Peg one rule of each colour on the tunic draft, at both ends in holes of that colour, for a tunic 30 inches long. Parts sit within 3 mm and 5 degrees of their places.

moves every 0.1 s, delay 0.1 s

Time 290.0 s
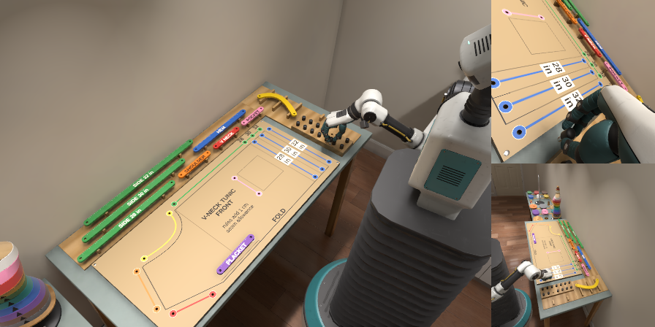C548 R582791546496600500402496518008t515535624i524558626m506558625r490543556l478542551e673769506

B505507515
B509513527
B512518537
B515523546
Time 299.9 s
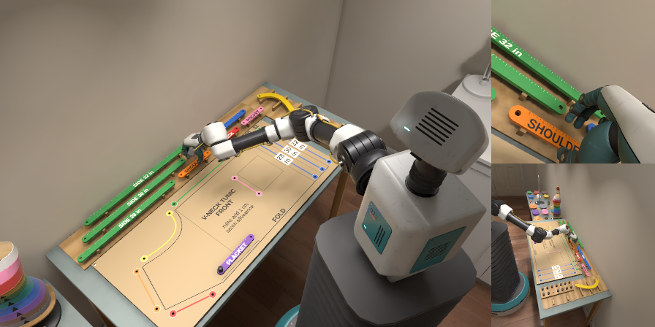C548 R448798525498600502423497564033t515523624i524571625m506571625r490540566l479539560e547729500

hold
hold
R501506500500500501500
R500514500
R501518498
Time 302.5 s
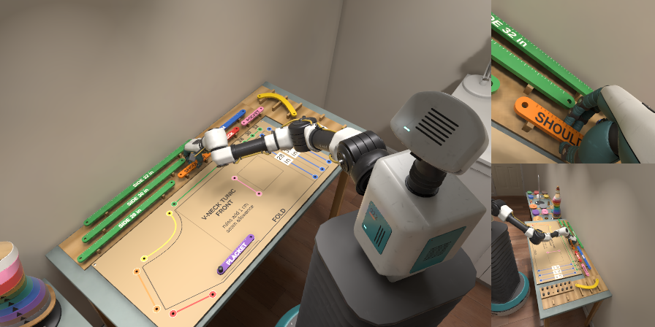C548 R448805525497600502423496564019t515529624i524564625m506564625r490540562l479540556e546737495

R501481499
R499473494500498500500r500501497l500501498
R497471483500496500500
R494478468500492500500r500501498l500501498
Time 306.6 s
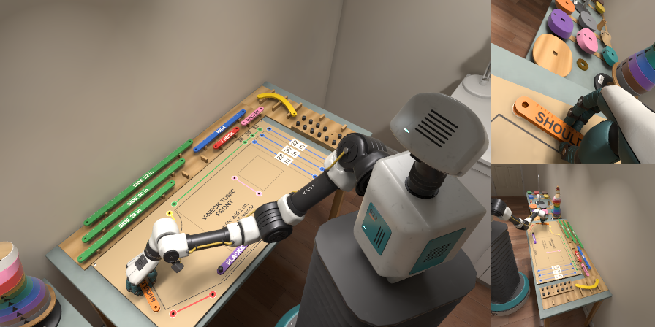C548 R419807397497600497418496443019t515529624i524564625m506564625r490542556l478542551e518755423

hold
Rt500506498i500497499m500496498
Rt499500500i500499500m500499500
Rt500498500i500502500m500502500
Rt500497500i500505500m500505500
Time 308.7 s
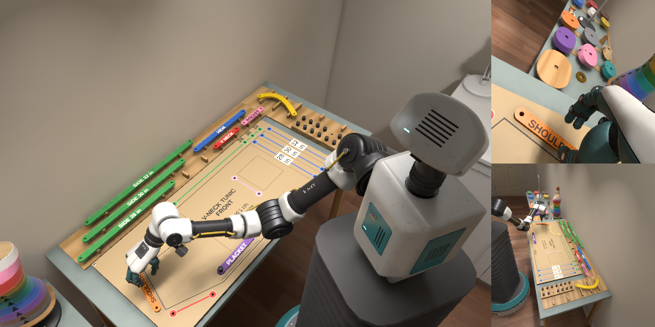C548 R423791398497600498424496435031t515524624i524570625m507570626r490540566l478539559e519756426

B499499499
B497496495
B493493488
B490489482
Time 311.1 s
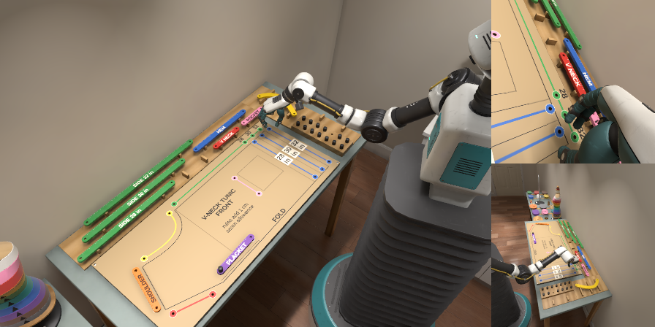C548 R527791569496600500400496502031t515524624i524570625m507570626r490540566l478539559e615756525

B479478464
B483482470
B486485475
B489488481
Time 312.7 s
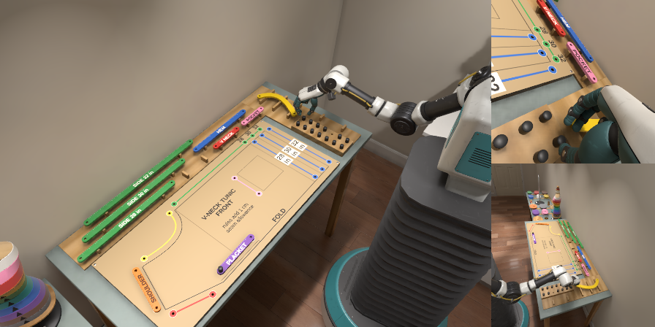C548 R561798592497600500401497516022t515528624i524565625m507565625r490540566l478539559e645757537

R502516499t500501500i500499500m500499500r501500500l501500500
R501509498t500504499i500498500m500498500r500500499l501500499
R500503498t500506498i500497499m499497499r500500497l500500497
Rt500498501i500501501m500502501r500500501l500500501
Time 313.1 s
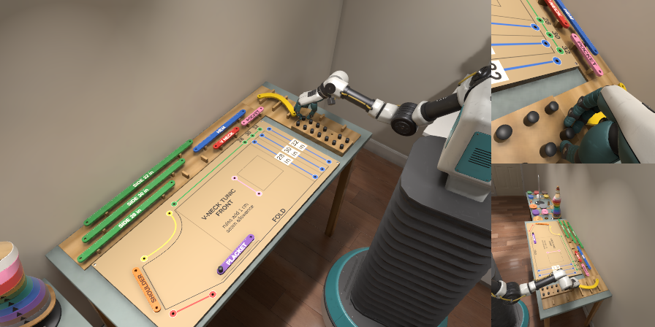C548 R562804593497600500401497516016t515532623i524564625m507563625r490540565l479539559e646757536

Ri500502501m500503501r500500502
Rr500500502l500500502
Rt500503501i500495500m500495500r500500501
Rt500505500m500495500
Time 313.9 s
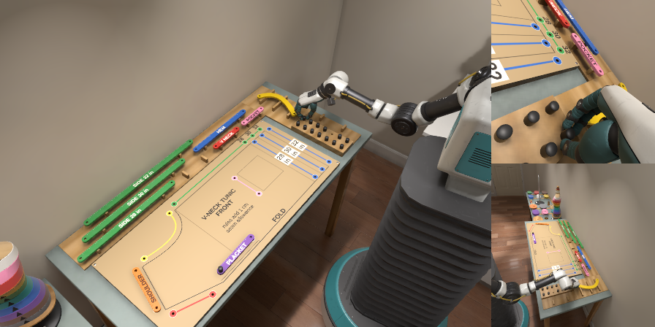C548 R562804592497600500401497516011t515534625i524560625m506560625r490540566l479539559e646757536

Rt501511496
Rt501510497i499494498r500500497
Rm499495498r500500497l501500498
Rt501506499i499496499m499497499l500500498
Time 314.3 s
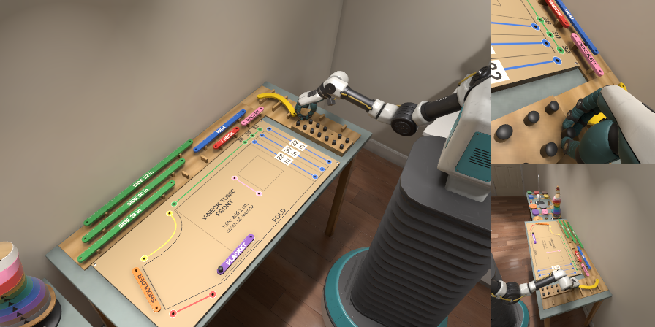C548 R562804592497600500401497516008t515536624i524559625m507559625r490540563l479539556e646757536

R500492499r500500497l500500498
R501481499r500500497l500500498
R499470498500501500500l500501498
R496465496500502500500
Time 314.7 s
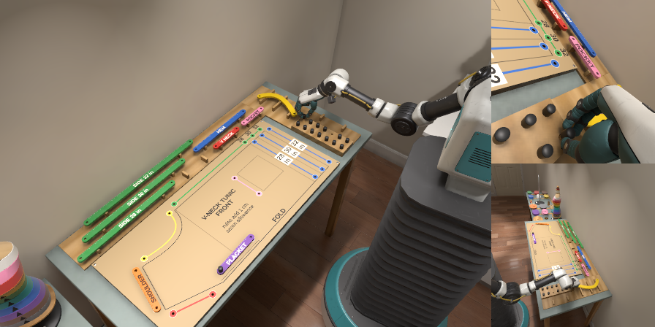C548 R562800593497600500401496516008t515536624i524560625m506559625r491540559l479539554e646757537

R490470494500506500500r499501498l500501499
R485481492500512500500
R482491490500517500500
R481496489500519500500r500502499l500501499
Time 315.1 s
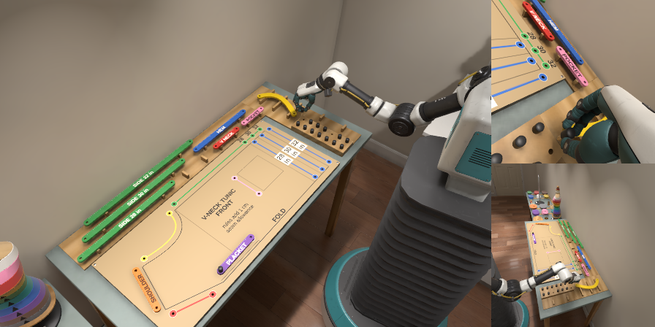C548 R557791590497600500404497527009t515536624i524560625m506559625r490541557l479540552e642757535

R484498490501517500500
R487498492501513500500
R493498495501507500500
R497498497
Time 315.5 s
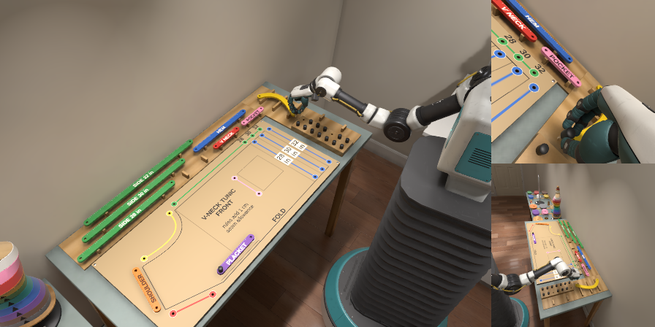C548 R551791587497600502412496547009t515536624i524560625m506559625r490542557l478541551e636756527

hold
hold
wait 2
B501502502
B505507510
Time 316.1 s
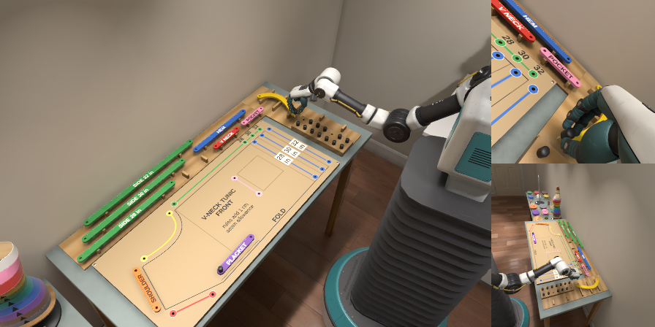C548 R551791587497600502412496548008t515536624i524560625m506559625r490542557l478541551e635756526

B510514521
B515522532
B519529542
Rt500507498i499495499r500501499 B523536551
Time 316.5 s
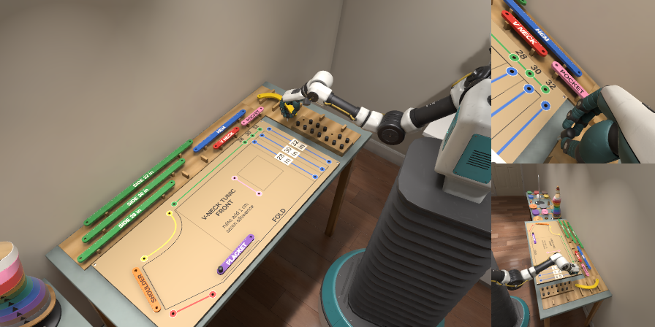C548 R539790578496600502410496543009t515536624i524560625m506559625r490542557l478541551e626756522

B526542559
B529547567
B531552574
B532554577
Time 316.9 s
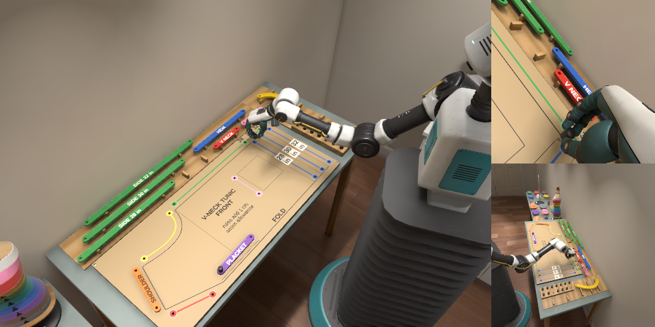C548 R502791545496600501404496527008t515536624i524559626m506559625r490543556l478541551e598756504

B534557580
B535558581
B535558581
B533556580
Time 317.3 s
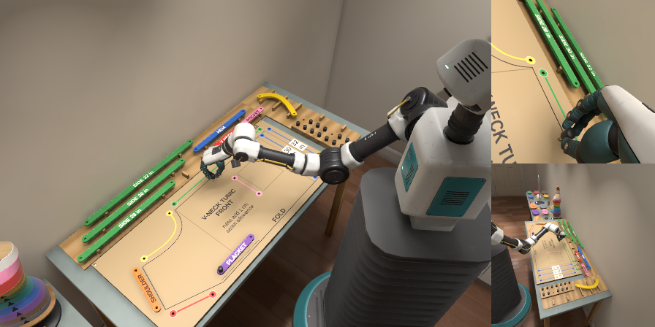C548 R464791491496600500400496504008t515536624i524559626m506559625r490543556l478541551e566756474

B532554577
B530550572
B528545565
B525540557
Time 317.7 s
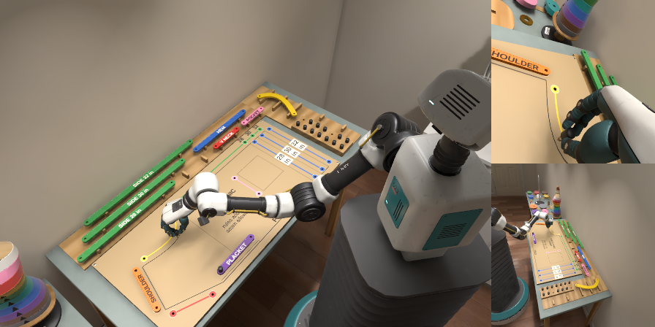C548 R439791431497600500402497481008t515536624i524559626m506559625r490543556l478541551e543756438

B521534548
B517527538
B513519528
B508512518
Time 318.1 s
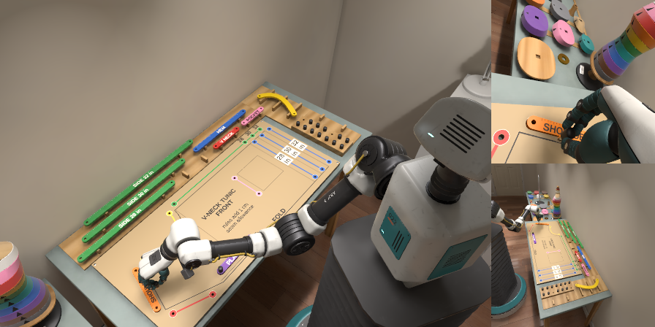C548 R431791390497600499406497467008t515536624i524559626m506559625r490543556l478541551e533756412

R501498502499500500500
R501498502
hold
hold
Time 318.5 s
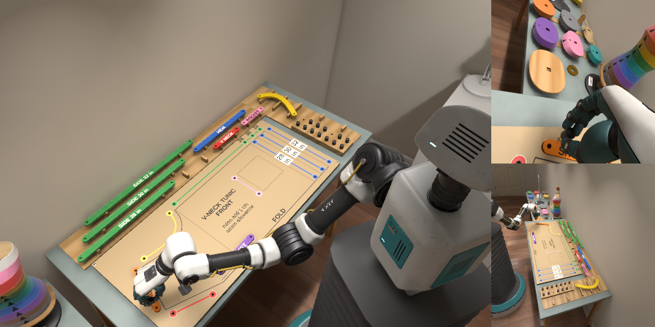C548 R430790381497600499407496464008t515536624i524559626m506559625r490543556l478541551e531756407

hold
hold
hold
hold
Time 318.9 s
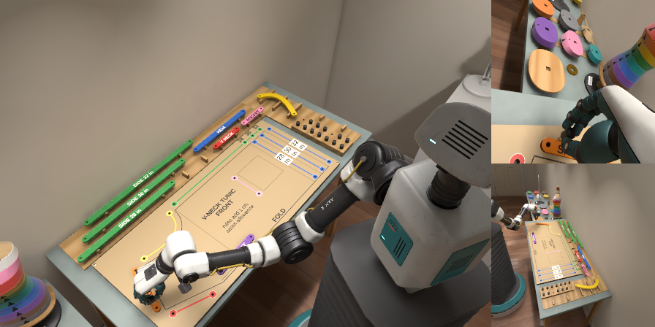C548 R430791381497600498407496464008t515536624i524559626m506559625r490543556l478541551e531756406

hold
R501502500t502506498i499495498m501498499
R501506500
R502509500500501500500
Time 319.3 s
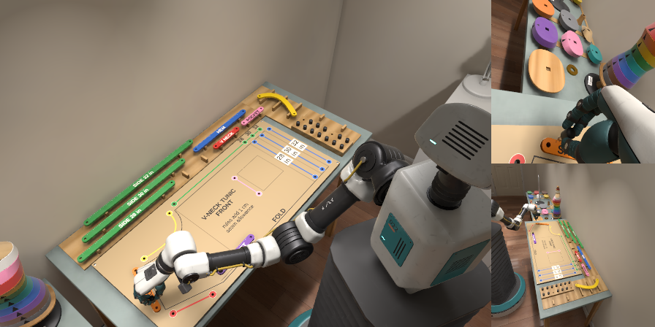C548 R430791382497600498407496464008t515536624i524559626m506559625r490543556l478541551e531756406

R502507500
R502504500t501508498i499495498
R501500500
hold
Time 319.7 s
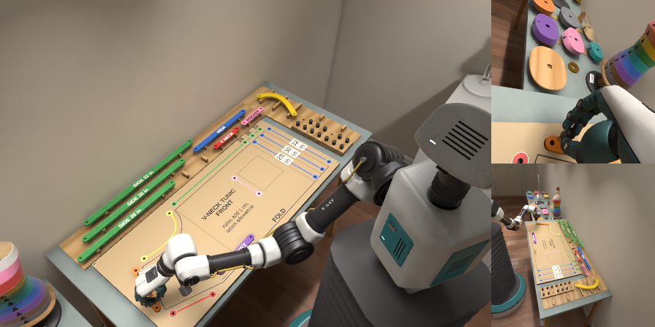C548 R430794382497600498406496465009t515535624i523559625m507559625r490543556l478541551e531756407

Ri499494498m500497499
Rt501508497
R501499499t501509497
R501501499
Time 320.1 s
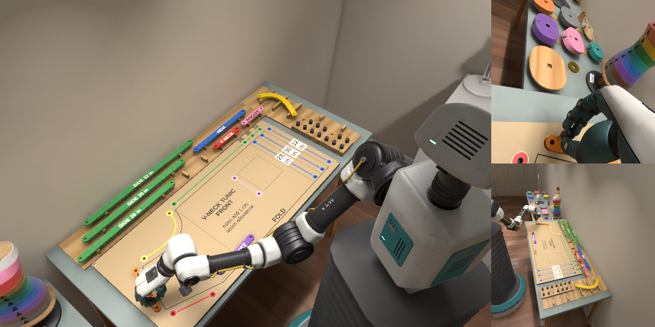C548 R430795382497600498406496465008t515536624i524559625m507559625r490543556l478541551e531756407

R502503499
R502504500501500500500
R502504500
R501504500
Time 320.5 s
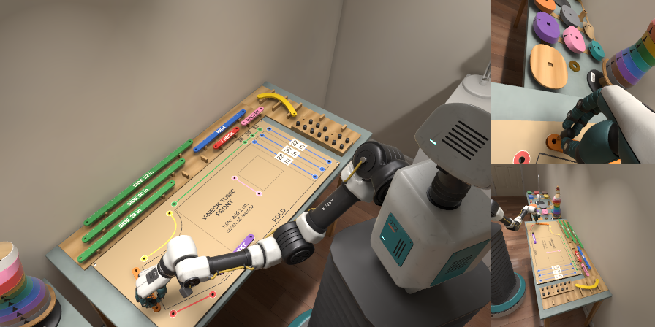C548 R430797382497600499406497465008t515536624i524559625m507559625r490543556l478541551e532757407

R501504499
R501504499
R501504499
R501504500
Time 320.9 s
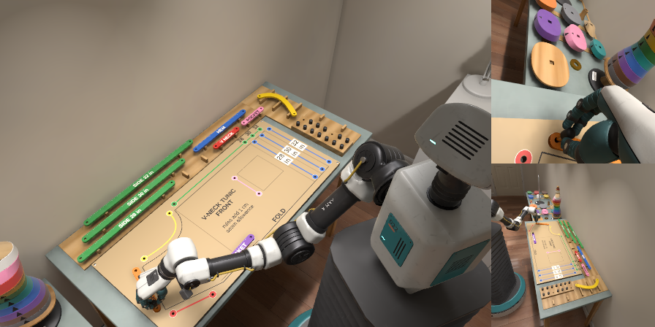C548 R430799382497600499406497465008t515536624i524559625m507559625r490543556l478541551e532757406

R501504500
R501504500
R501505499t501510497m499496498
R501498500i499493498
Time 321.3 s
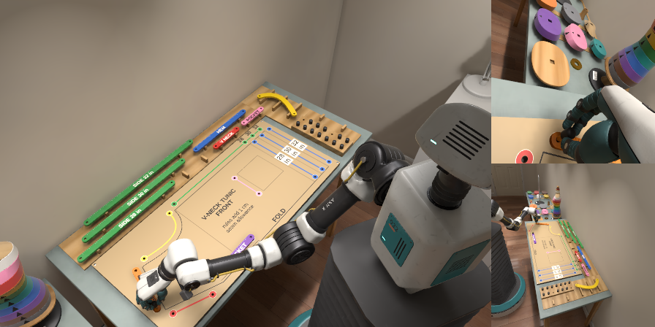C548 R430800382496600499406496465008t515536624i524559625m507559625r490543556l478541551e532757406

hold
R501498500
hold
hold
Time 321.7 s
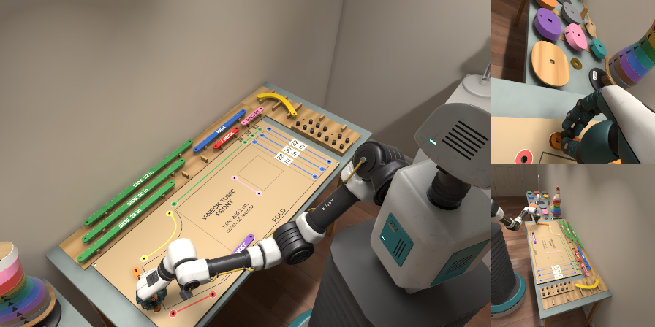C548 R430800382497600499406497465008t515536624i524559625m506558625r490543556l478541551e531757407

hold
R502500499t503515495i498491497m500494498
R502502499t503516494i498490496m500494497
R503505499t503517494m500493497
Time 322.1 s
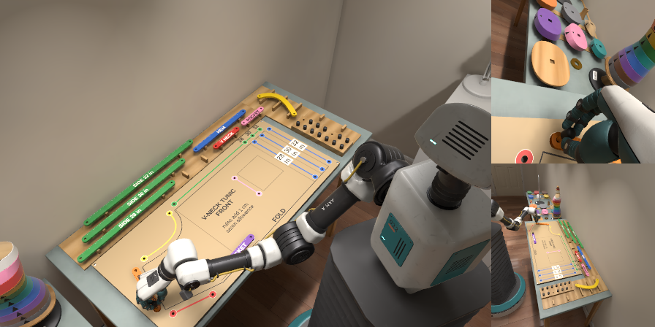C548 R430800382497600499406497465007t515536624i524559625m506558625r490543556l478541551e532757406

R503506499i498490496
R503508499500500500500
R502510499
R502512500
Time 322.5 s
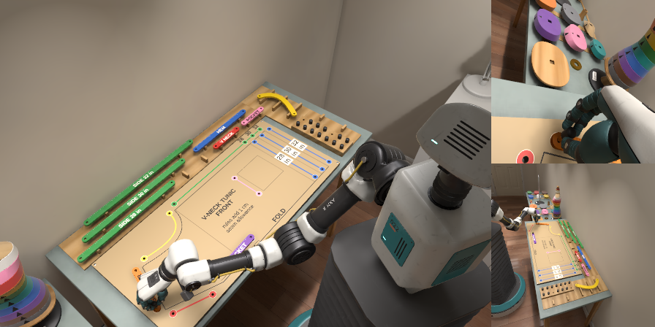C548 R430801382495600499406495465007t515536624i524558625m506558624r490543556l478541551e532757406

R502512500
R502511500
hold
hold
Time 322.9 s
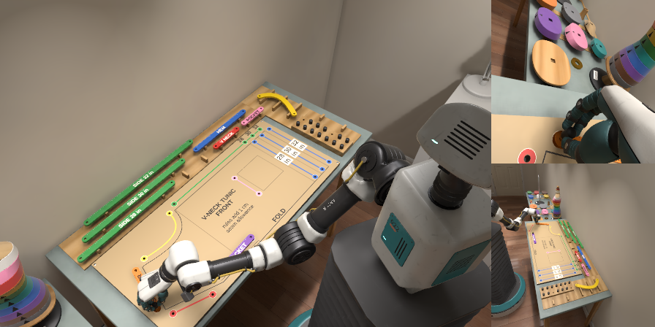C548 R430802382496600499406495465006t515536624i524558625m506558624r490543556l478541551e532757407

hold
R502508499
R502510499
R502511500
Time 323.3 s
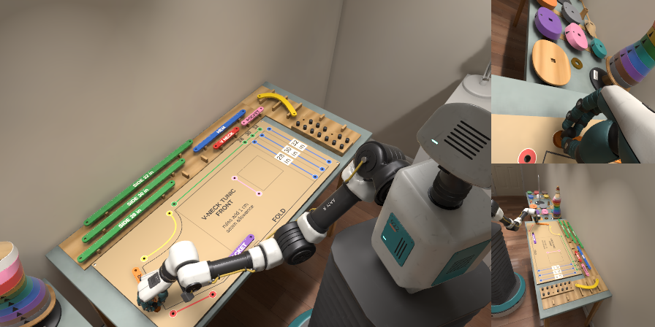C548 R430803382495600499406495465006t515536624i524558625m506558624r490543556l478541551e532757407

R503511500
hold
hold
hold
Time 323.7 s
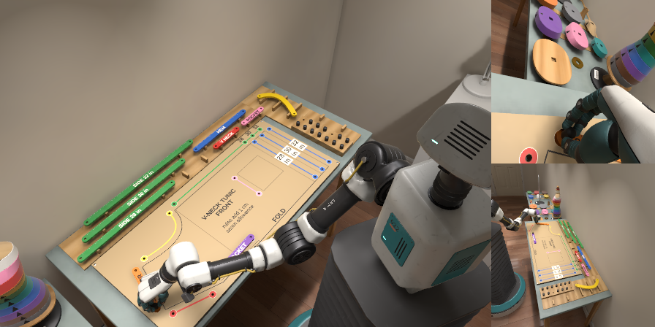C548 R430804382495600499406495465006t515536624i524558625m506558624r490543556l478541551e532757407

R502504499t502509497i499495498m500497499
R502501499t500499500i500499500m500499500
R502497499t500498500i500502500m500502500
R502492499t500496500i500504500m500504500
R502486499t500496500i500504500m500505500
R502480500t500497500m500503500
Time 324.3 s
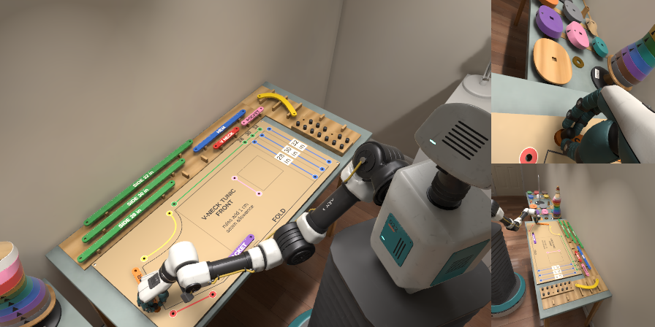C548 R430803382497600499406497465012t515534624i524561625m506560625r490543556l478541551e532757407

R506485504t500498500m500502500r500499502l500499502
R508492508t500498500i499501500m500502500r500500504l500499503
R509498509i499501500r500499504
R506498507r500497504l501499505
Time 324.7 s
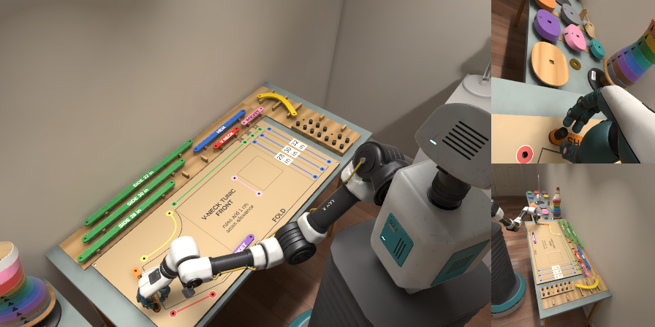C548 R432798383496600499406496465018t515531624i524563625m506563625r490542558l478541553e533758408

Ri500501500r500497504
R502498500r500498504l501499504
Rr500500502l500500502
Rr500500502l500500502
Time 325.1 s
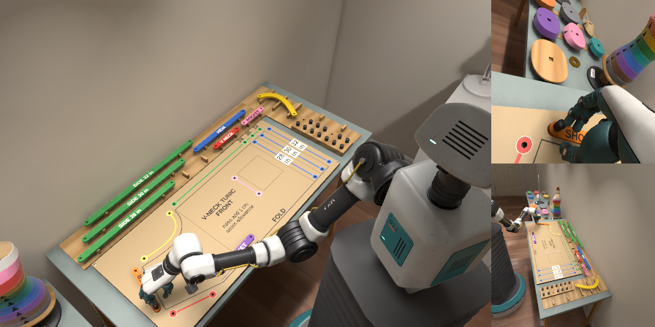C548 R433798385496600499406496465020t515529624i524564625m506565625r490540563l479539558e535759409

Rr500500502l500500501
R501499499
R500500498
R500501498499500500500
R500501499
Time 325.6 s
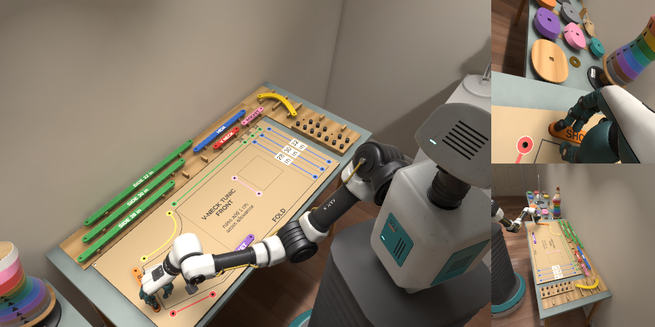C548 R433799385496600499406496465020t515529624i524565625m506565625r490540566l479539560e535759409

R501501500
R502503500
R503504500
R504506500
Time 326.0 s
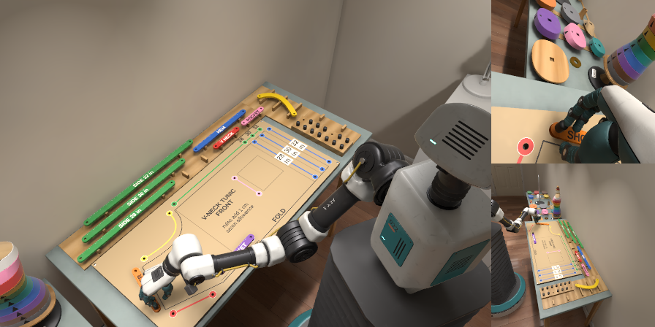C548 R432800385496600498406496465020t515529624i524564625m506565625r490540566l479539560e534759409

R504508501
R504510501i500501501
R504512501
R504514500
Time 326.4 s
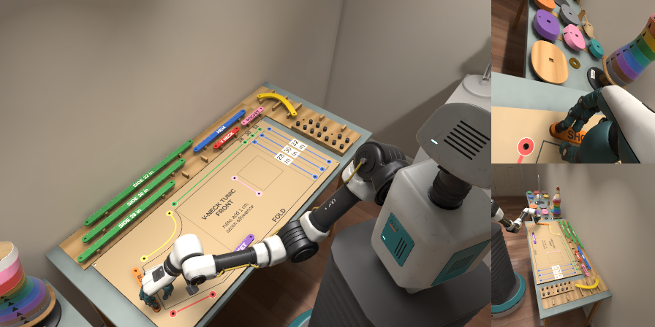C548 R433800385495600497406494465020t515529624i523564624m506565625r490540566l479539560e535760410

R504514500
hold
Ri501503502
hold
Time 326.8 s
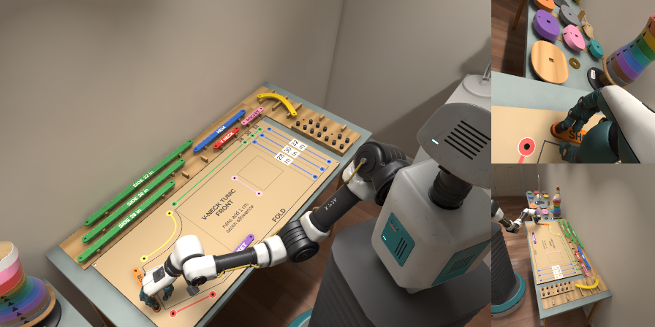C548 R432801385494600497407493465019t515529624i523563625m506565625r490540566l479539560e535760410

hold
R505502501t500493500i501511501m500506500
R504492501i501513501
R501480503i501512500
R495470506501501499500i500504500
